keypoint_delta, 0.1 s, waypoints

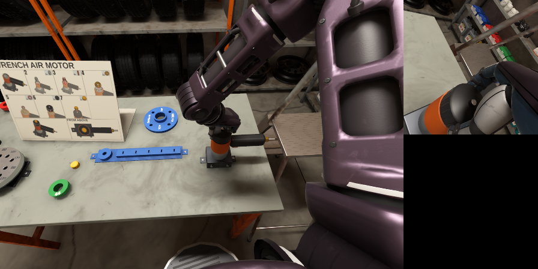R 60 411 331, 0 100 0, 83 0 55, 56, tips 14 5 105, 20 74 105, 5 74 105, -9 36 47, -18 35 43. Base. Camera 582, 0 79 61, 100 0 0

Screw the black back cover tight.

R500499499525501470474501531t500497500i500503500m500502500r500500500l500500500 B500500500
